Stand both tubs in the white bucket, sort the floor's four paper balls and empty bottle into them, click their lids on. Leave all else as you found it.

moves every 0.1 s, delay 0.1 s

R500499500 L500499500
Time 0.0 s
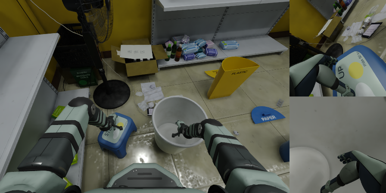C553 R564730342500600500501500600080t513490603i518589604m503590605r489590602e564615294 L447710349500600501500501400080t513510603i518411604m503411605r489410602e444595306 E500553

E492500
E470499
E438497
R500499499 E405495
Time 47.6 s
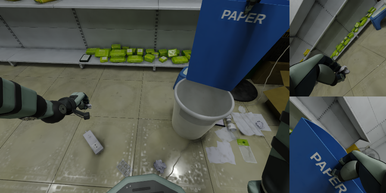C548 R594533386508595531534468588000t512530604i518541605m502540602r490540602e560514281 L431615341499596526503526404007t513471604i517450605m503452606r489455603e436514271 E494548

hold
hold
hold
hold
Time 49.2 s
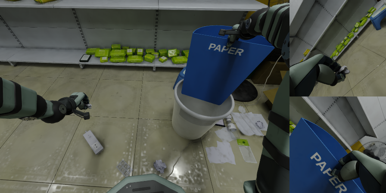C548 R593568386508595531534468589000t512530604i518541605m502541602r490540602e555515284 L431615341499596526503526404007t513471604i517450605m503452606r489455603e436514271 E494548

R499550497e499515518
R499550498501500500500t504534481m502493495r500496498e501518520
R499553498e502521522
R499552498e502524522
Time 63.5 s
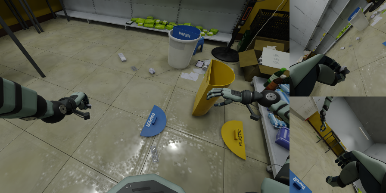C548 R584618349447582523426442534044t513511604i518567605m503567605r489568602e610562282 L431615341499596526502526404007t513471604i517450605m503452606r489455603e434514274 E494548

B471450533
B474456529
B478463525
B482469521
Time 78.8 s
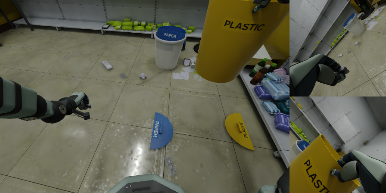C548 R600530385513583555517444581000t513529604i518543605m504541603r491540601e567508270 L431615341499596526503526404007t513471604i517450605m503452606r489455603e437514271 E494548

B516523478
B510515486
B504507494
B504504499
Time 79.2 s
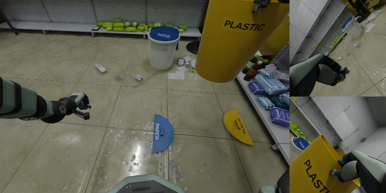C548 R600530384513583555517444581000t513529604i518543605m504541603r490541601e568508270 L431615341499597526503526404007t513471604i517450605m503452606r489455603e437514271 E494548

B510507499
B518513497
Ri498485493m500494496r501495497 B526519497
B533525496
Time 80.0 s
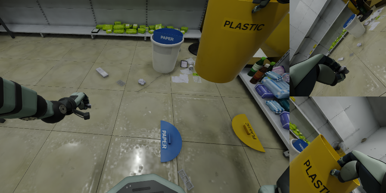C547 R600531385512583555517444581000t513529604i518543605m504541603r490541601e567509271 L431615341499596526503526404007t513471604i517450605m503452606r489455603e436514272 E494548

B555540493
B555541493
B555541493
B554539493
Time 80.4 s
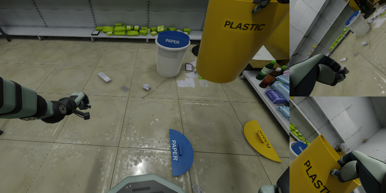C548 R600531385512583555517444581000t513530604i518543605m504541603r490541601e567508271 L431615341499596526503526404007t513471604i517450605m503452606r489455603e436514271 E494548

B552538493
B548535493
B544532494
B538528495
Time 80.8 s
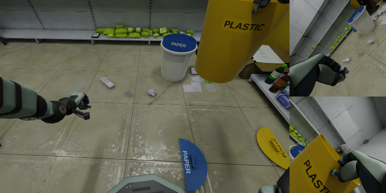C548 R600531384512583555517444581000t513530604i518543605m504541603r490541601e567508270 L431615341499597526503526404007t513471604i517450605m503452606r489455603e437514271 E494548

B531524496
B524518497
B517512498
B509506499
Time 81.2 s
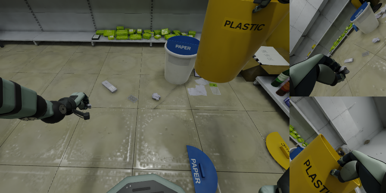C548 R600530384513583555517444581000t513530604i518543605m504541603r490541601e568508270 L431615341499596526503526404007t513471604i517450605m503452606r489455603e437514271 E494548

B505502500
B507500500
B515500500
B524501501
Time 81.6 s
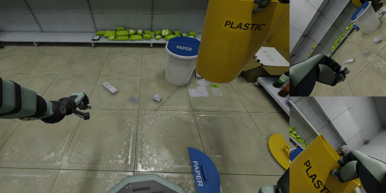C547 R600530384512582555517443581000t513529604i518543605m504541603r490541601e567508271 L431615341499596527503527404007t513471604i517450605m503452606r489455603e436514272 E494548

B532501501
B539501501
B545501501
B551501501
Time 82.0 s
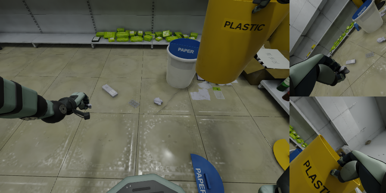C548 R600531385513583555517444581000t513530604i518543605m504541603r490541601e567509271 L431615341499596526503526404007t513471604i517450605m503452606r489455603e436514272 E494548

B557501502
B561502502
B562502502
B564501502
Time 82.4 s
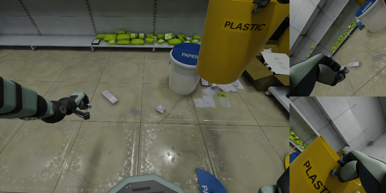C548 R600531385512583555517444581000t513530604i518543605m504541603r490541601e567509271 L431615341499597526503526404007t513471604i517450605m503452606r489455603e436514272 E494548

Rt503533482i498484493m500493495 B566501502
B566502502
B564502501
B562501501
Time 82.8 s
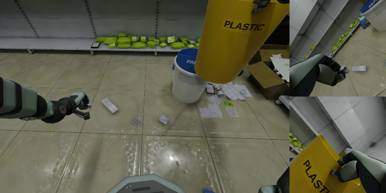C548 R600531385512583555517444581000t513530604i518544606m506541603r490541601e567508270 L431615341499597526503526404007t513471604i517450605m503452606r489455603e436514271 E494548

B560501502
B554501502
B550501501
B543501501
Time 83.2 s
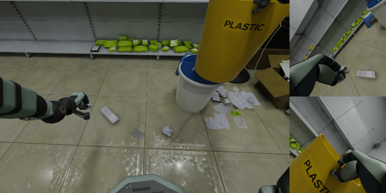C548 R600531384513583555517444581000t513530604i518543606m506541603r490541601e567508270 L431615341499597526503526404007t513471604i517450605m503452606r489455603e436514271 E494548

B536501501
B529501501
B522501501
B513500501
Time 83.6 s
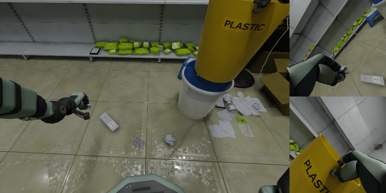C548 R600531384512583555517444581000t513530604i518543606m506541603r490541601e567508270 L431615341499596526503526404007t513471604i517450605m503452606r489455603e436514271 E494548

B506500500
hold
hold
hold
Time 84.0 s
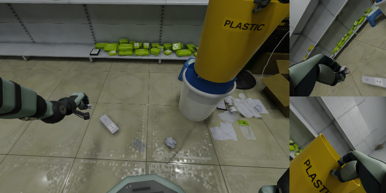C548 R600530384512583555517444581000t513529604i518543606m506541603r490541601e567508270 L431615341499596526503526404007t513471604i517450605m503452606r489455603e436514271 E494548

hold
hold
hold
hold
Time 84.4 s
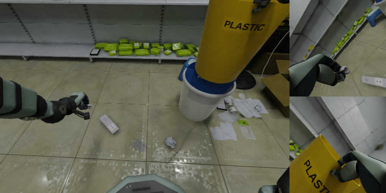C548 R600531385513583555517444581000t513529604i518544606m506541603r490541601e567508270 L431615341499596526503526404007t513471604i517450605m503452606r489455603e436514271 E494548

R494511493502500500500
R489528489
R491541492
R497548498
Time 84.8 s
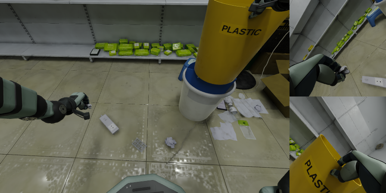C548 R598537382512583555518444581000t513530604i518543605m506541602r490541601e566507268 L431615341499596526503526404007t513471604i517450605m503452606r489455603e436514271 E494548

R500554501
R501554502502500500500
R500551501
R500552501
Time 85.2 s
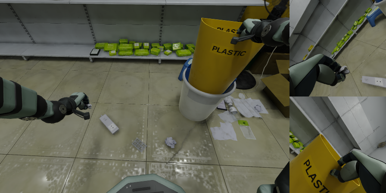C548 R597560383512583555518444581000t513529604i518543606m506541602r490541601e567510273 L431615341499596526503526404007t513471604i517450605m503452606r489455603e436514271 E494548

R500552501
R500553501
R500552501t503534482m498492495r501496498
R500553501
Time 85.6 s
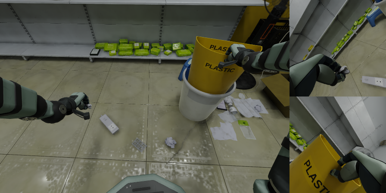C548 R598584383512583555518444581000t513529604i518543606m506541602r490541601e571517283 L431615341499596526503526404007t513471604i517450605m503452606r489455603e436514271 E494548

R500552501
R501551501m501494496r500495497
R500551501
R500548501
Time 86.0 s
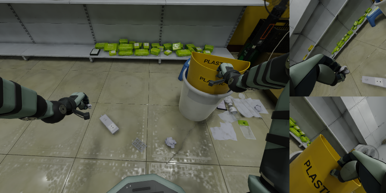C548 R598608384512583555518444581000t513529604i518543606m503541602r490541601e574529294 L431615341499596526503526404007t513471604i517450605m503452606r489455603e436514271 E494548

R500542500
R500537500t504534481m499493495r501496498
R499530500
R499525500
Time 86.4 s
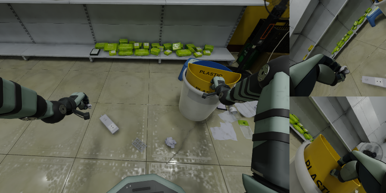C548 R598628385512583555518444581000t513529604i518543606m506541602r489541601e577543302 L431615341499596526503526404007t513471604i517450605m503452606r489455603e436514271 E494548

R499518500m498492495r502495498
R500512500
R500505499
Rm501495497r501495497
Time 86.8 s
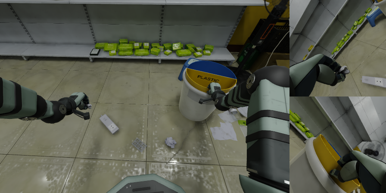C548 R598638385512583555518444580000t513529604i518543606m503541602r490541601e577551305 L431615341499596526503526404007t513471604i517450605m503452606r489455603e436514271 E494548

hold
hold
R499499500500499500500t501518493i499491497m501498499r500497499
Rt500499500i500499500m500499500r500499500
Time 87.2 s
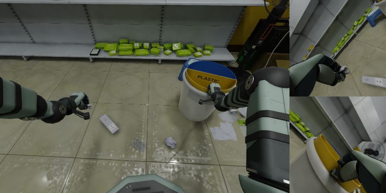C548 R599638385512582555518443580000t513530604i517543606m502541603r490541601e577552305 L431615341499596526503526404007t513471604i517450605m503452606r489455603e436514271 E494548

R500498499501500499500i500499500m499500500r500501500
R500498499i500499499m500501499
R500498499t500500499i500501500m500501500r500501500
R499497499i500499499m500502500r500502500
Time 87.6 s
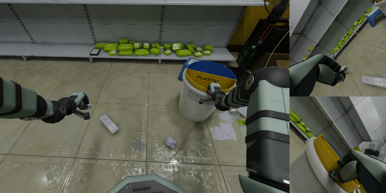C548 R599638385512583555518444581005t513527604i518547607m502542603r490542601e577552305 L431615341499596526503526404007t513471604i517450605m503452606r489455603e436514271 E494548

R499496499t500497499i500504498m499505500r500504500
R500494499t500495500i500512497m499509501r499515502
R500484499t500491501i500516497m500513502r499515501
R499473499t500490501i500514500m500512502r500512501
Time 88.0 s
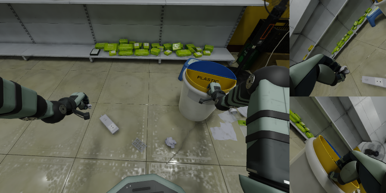C548 R598636385512582555518443580012t513523604i517549605m502547603r490547602e577551305 L431615341499596526503526404007t513471604i517450605m503452606r489455603e436514271 E494548

R494462496499500500500t500490500i500511501m501514501r500511499
R487458491498500501500t500490500i500509501m501514501r500510500
R474468483495500501500i500508500m501512500r500511500
R460483475492501501500i500505500m501507500r500508500
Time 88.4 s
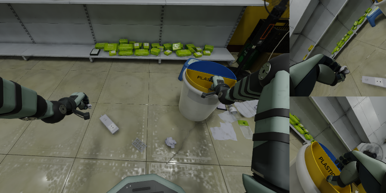C548 R596623384511583554518444581041t513512604i517566605m502564605r489563602e575538300 L431615341499596526503526404007t513471604i517450605m503452606r489455603e436514271 E494548

R453493471491501502500t500499500
R452495470491500502500
R453495471492500502500
R453495472492500502500
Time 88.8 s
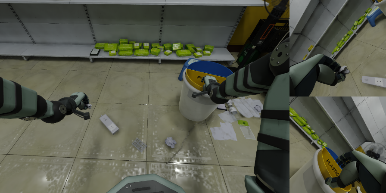C548 R577618372509589544519455587050t513508604i517571605m503571605r489571602e566525294 L431615341499596526503526404007t513471604i517450605m503452606r489455603e437514272 E494548

R455495473492500502500
R459496475492500501500
R463497478493500501500
R468497480494501501500
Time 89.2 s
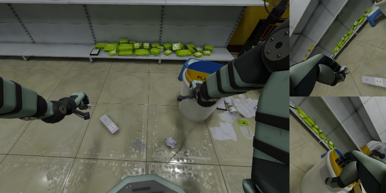C548 R558616360507594533520466592050t513508604i517571605m503571605r489571602e553518288 L431615341499596526503526404007t513471604i517450605m503452606r489455603e437514272 E494548

R474497484495501501500
R480498487496500501500
R488499493
hold
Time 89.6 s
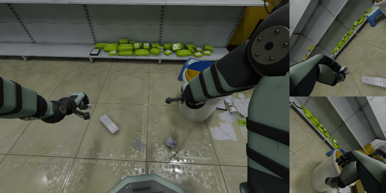C548 R546615353506596526521473594050t513508604i517571605m503571605r489571602e544515283 L431615341499596526503526404007t513471604i517450605m503452606r489455603e437514272 E494548

hold
hold
hold
R500499499
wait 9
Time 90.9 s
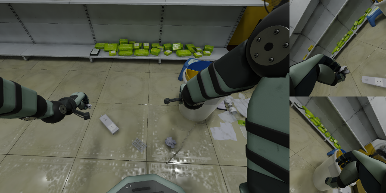C548 R545615352506597525521474594050t513508604i517571605m503571605r489571602e543515283 L431615341499596526503526404007t513471604i517450605m503452606r489455603e437514272 E494548

R501501500 L500501499
R501506500e500507501 L500505499e500507501
R500512499e499514500 L500512500e500514500
R500518499e500519500 L500518500e500520500
R500522499e499523502 L500522500e500523503
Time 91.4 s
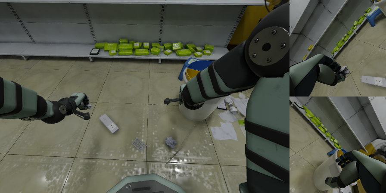C548 R545616352506597525521474594050t513508604i517571605m503571605r489571602e543515283 L431615341499596526503526404007t513471604i517450605m503452606r489455603e437514272 E494548

R500526500e499525505 L500525499e499525505
R500523500e499523503 L500523499e499523503
R500521499e500522501 L501521499e500522501
R500521499e500522501 L501521500e500522501
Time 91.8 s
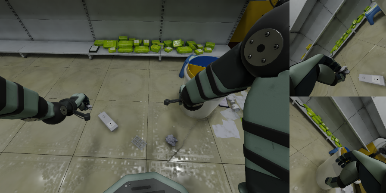C548 R545617352506597525521474594050t513508604i517571605m503571605r489571602e543516284 L431617341499596526503526404007t513471604i517450605m503452606r489455603e436515273 E494548

R500522499e500523502 L500521500e500523502
R500519500e500521500 L500519500e500521500
R500520500e500521501 L500520499e500521501
R501521500e500522501 L500521499e500522501
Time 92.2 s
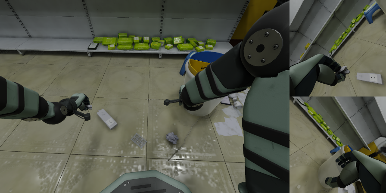C548 R545617352506597525521474594050t513508604i517571605m503571605r489571602e543516284 L431617341499596526503526404007t513471604i517450605m503452606r489455603e436515273 E494548

R501520500e500521500 L500520499e500522500
R500518499e500520499 L500519500e500521500
R500520499e500521501 L500520500e500522501
R500521500e500522501 L500520500e500521501
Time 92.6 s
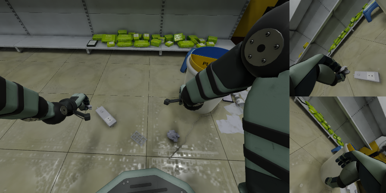C548 R545617352506597526521474594050t513508604i517571605m503571605r489571602e542516284 L431617341499596526503526404007t513471604i517450605m503452606r489455603e436515273 E494548

R500519500e501521500 L500519499e500521500
R500515499e501518497 L501515499e501518497
R500509499e501513496 L500509500e502513496
L500502500
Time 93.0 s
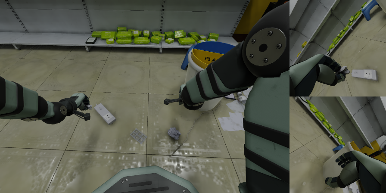C548 R545616352506597525521474594050t513508604i517571605m503571605r489571602e543515284 L431616341499597526503526404007t513471604i517450605m503452606r489455603e436515272 E494548

hold
hold
hold
hold
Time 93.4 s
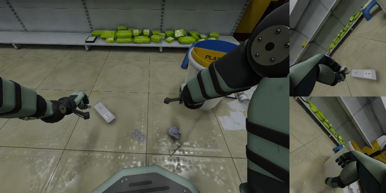C548 R545615352506597525521474594050t513508604i517571605m503571605r489571602e543515283 L431615341499596526503526404007t513471604i517450605m503452606r489455603e437514272 E494548

hold
hold
hold
hold
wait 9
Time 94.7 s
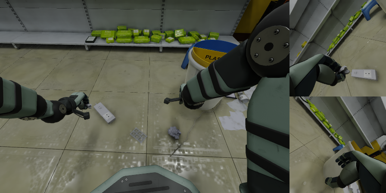C548 R545615352506597525521474594050t513508604i517571605m503571605r489571602e543515283 L431615341499596526503526404007t513471604i517450605m503452606r489455603e437514272 E494548

hold
hold
hold
hold
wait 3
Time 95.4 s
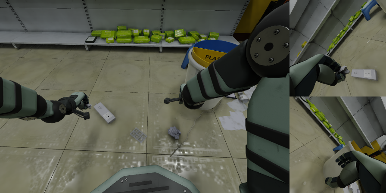C548 R545615352506597525521474594050t513508604i517571605m503571605r489571602e543515283 L431615341499596526503526404007t513471604i517450605m503452606r489455603e437514272 E494548

hold
hold
hold
hold
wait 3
